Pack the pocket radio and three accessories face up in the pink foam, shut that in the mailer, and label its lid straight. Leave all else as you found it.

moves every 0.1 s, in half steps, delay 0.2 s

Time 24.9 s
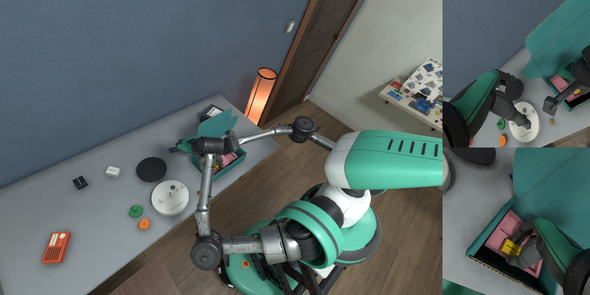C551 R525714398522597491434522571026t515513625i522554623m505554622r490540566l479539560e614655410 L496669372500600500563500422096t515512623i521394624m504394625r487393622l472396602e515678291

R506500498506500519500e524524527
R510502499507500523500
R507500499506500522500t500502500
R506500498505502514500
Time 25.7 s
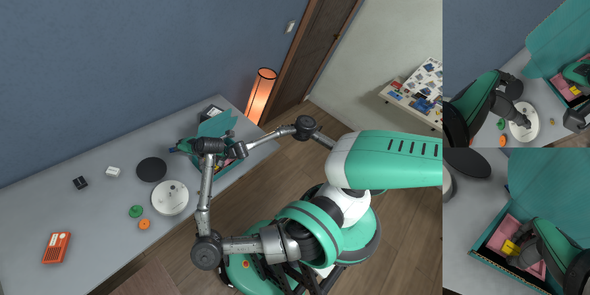C551 R525714398502600497431503572026t514512625i521554623m505553622r490540566l479539560e620658416 L496669372500600500562500422096t515512623i521394624m504394625r487393622l472396602e515679291

R500500500
Rt500503500i500502500m500503501
Rt501504500
Rt501505500i499502500
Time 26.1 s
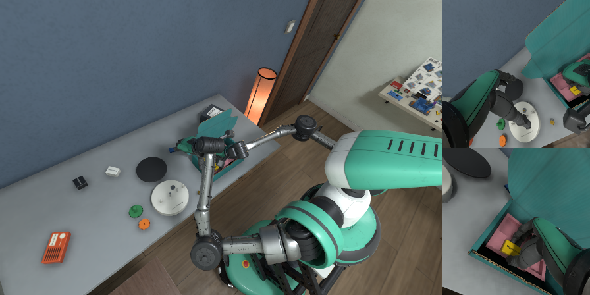C551 R525714398502600497431503573026t514512625i522553623m505553622r490540566l479539560e620658416 L496669372500600500562500422096t515512623i521394624m504394625r487393622l472396602e515679291

Rt501505500i499502500m501503500
Ri500502500m500503501
Rt500502500i501502500m500503501
hold
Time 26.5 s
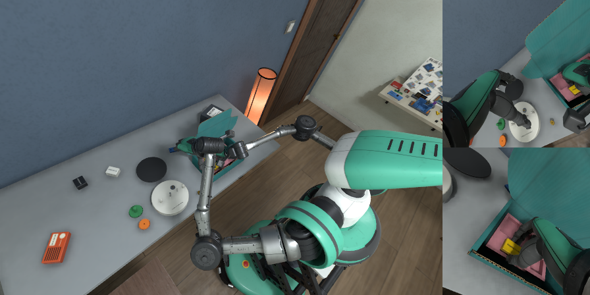C551 R525714398502600497431504572027t514515625i521558624m505558623r490540566l479539560e620658416 L496669372500600500563500422096t515512623i521394624m504394625r487393622l472396602e515679291

hold
Rt499497500m500499500
Rt499495499
Rt499497499
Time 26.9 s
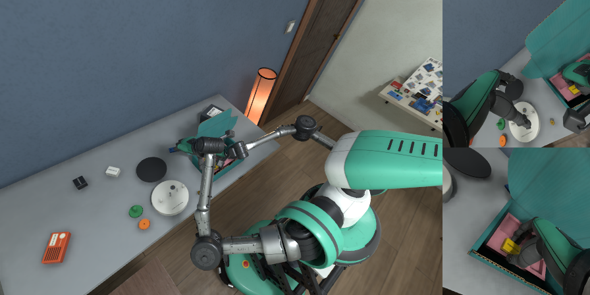C551 R525714398502600497431504572028t515516625i522559624m505560624r490540566l479539560e620658416 L496669372500600500563500422096t515512623i521394624m504394625r487393622l472396602e515679291

Rt500501500
Ri499498500
Rt501503500m499500501
Ri499498500
Ri500498500
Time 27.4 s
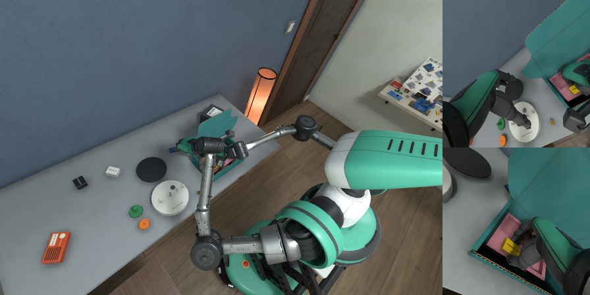C551 R525714398502600497431504572030t514514625i522559624m505559624r490540566l479539560e620658416 L496669372500600500563500422096t515512623i521394624m504394625r487393622l472396602e515679291

Ri500498500 E502500
Rt499500500 E519500
Ri500498500 E547499
Rt500501501m500500501 E576499
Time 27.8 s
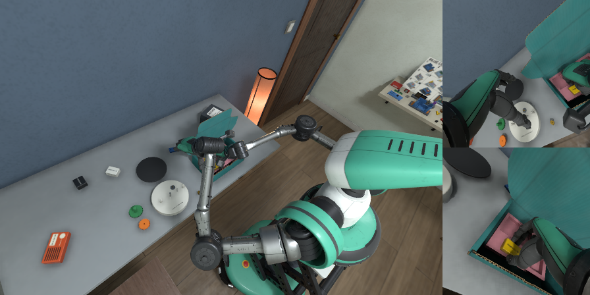C551 R525714398502600497431503572028t514515625i521557624m504558625r490540566l479539560e620658416 L496669372500600500563500422096t515512623i521394624m504394625r487393622l472396602e515679291

Rt500502501i500498500 E590499
E581499
Ri499500500 E554500
Rt500500499i499501501m500501500
